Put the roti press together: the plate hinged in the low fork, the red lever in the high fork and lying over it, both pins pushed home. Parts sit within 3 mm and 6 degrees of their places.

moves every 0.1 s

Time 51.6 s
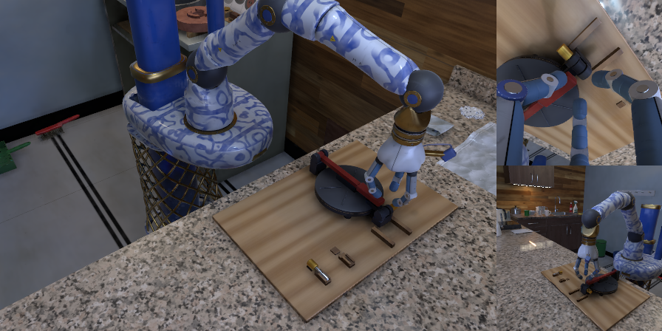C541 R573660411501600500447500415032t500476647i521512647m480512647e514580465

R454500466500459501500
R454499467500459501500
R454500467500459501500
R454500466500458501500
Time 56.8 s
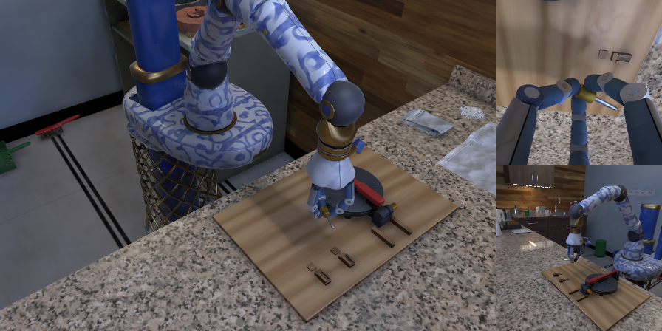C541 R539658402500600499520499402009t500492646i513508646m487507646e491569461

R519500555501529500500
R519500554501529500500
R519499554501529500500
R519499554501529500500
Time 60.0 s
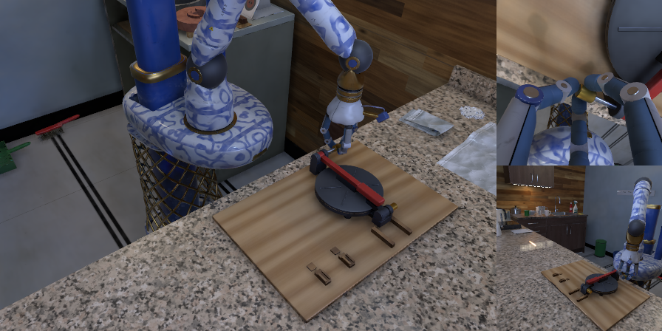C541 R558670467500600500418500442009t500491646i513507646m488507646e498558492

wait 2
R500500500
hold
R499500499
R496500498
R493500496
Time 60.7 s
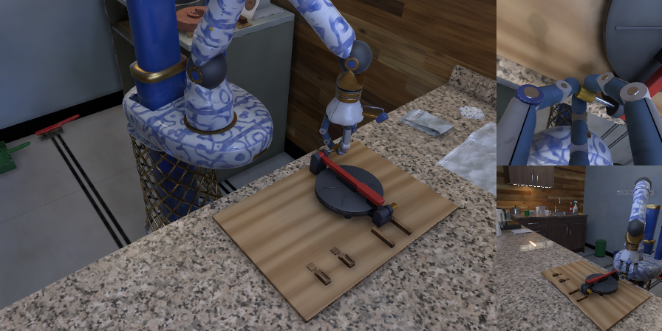C541 R557670466500600500419500442009t500491646i513507646m488507646e497558492

R492499494
R492499494
R492500495
R492500495
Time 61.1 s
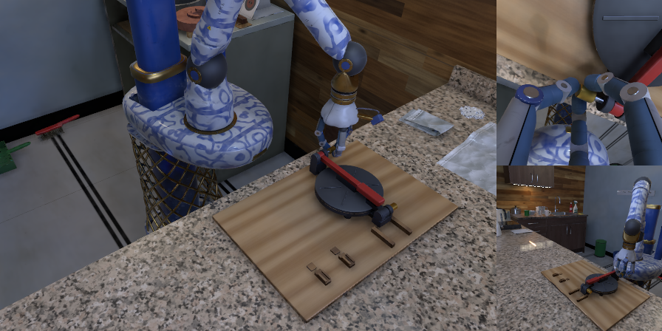C541 R554670464500600500418500442009t500491646i513507646m488507646e495557492

R494500495
R496500497
R497500498
R498499499
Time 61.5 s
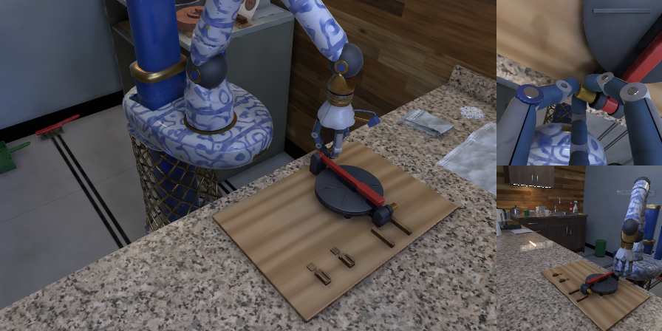C541 R552671462500600500418500442009t500491646i513507646m488507646e494557492

R499499499
Ri491499496
R499500499
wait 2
Ri493499498m508499497
Rt500501500i497500499m503500499
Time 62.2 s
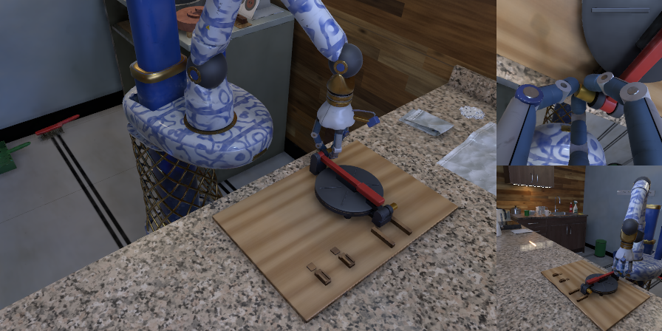C541 R551670462500600500418500442009t500491646i513507646m488506646e494557492

Rt500499500i500501500m499500500
Rt500499500i501501500m499501500
Rt500498500i501501500m499502500
Rt500498500i502502500m498502500
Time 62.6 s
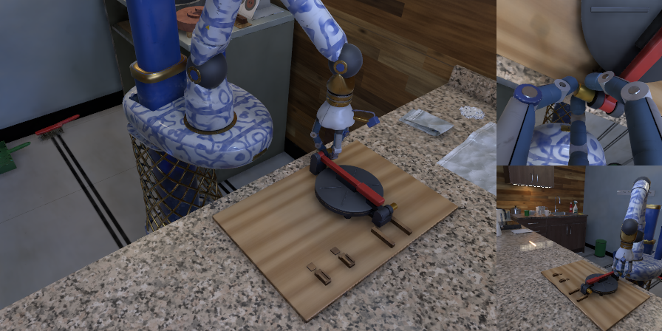C541 R551670462500600500418500442013t500489647i515507647m486507647e494557492

Rt500494500i504503500m496503500
Rt500490500i506505500m494504500
Ri505503500m496503500
Ri502502500m498502500
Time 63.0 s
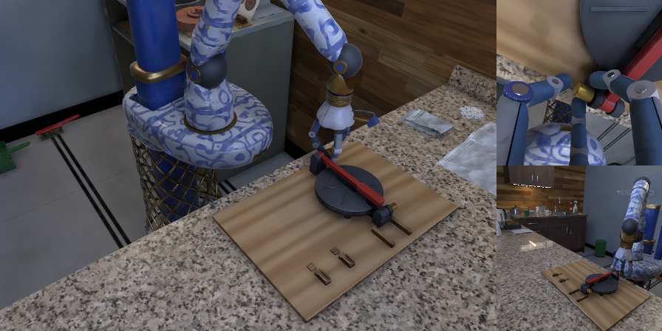C541 R551670462500600500418500442027t500480647i520511646m481510646e494557492

Ri499500500
hold
R501500501
hold
R501499500
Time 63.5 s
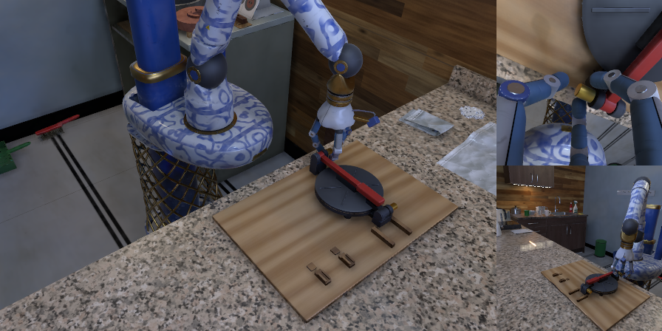C541 R552671462500600500418500442028t500478647i519511646m481511647e494557492

R500492500
R500483501t500498500i502501500m498501500
R503470503t500492500i506504500m494504500
R507460505t500487500i511506500m489507500
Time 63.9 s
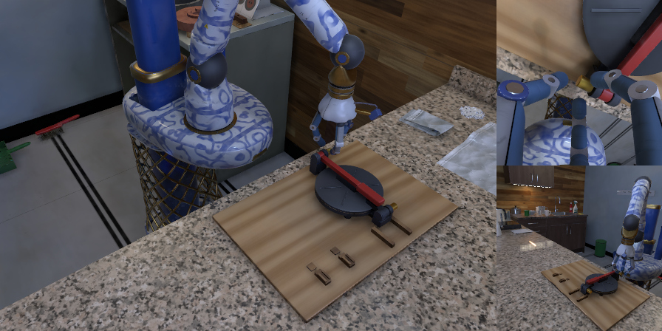C541 R552664463500600500418500442032t500476647i521512646m479512647e491556494

R513456509t500483500i515508500m485509500
R518459513t500486500i513508500m487508500
R518469513m491505500
R514479510
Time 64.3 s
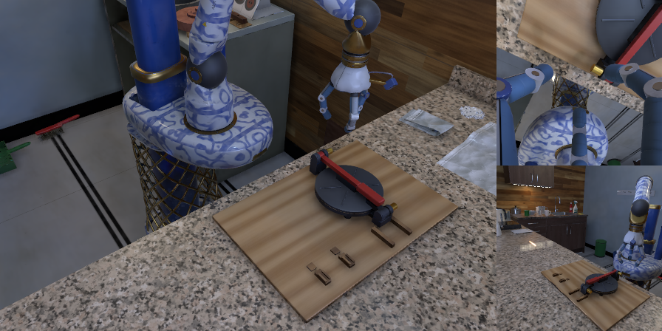C541 R559647467500600499419500442066t500459647i535520647m465521647e489555498

R510487506i502501500
R506493504
R503497502
R502498501
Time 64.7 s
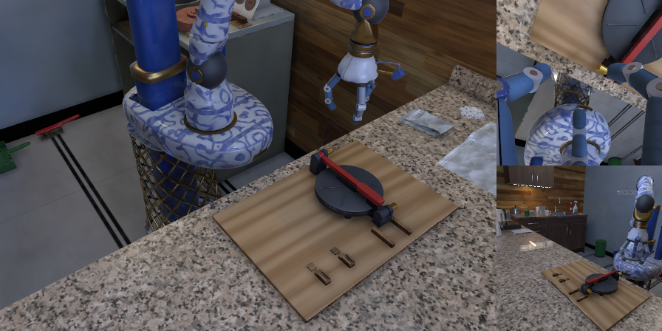C541 R561643469500600500419500442069t500458647i537521647m463521647e489555498

hold
hold
hold
hold
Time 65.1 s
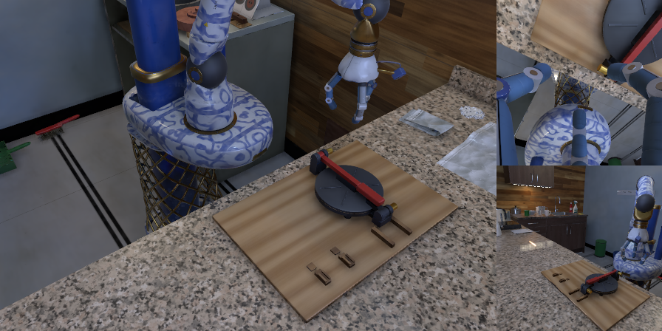C541 R562643469500600500419500442069t500458647i537521647m463521647e490555498

hold
hold
hold
hold
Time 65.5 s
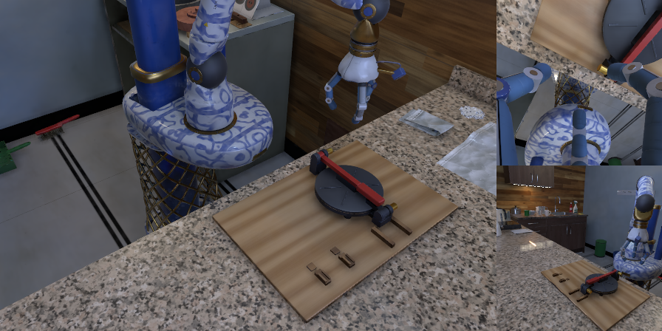C541 R562643469500600500419500442069t500458647i537521647m463521647e490555498

done
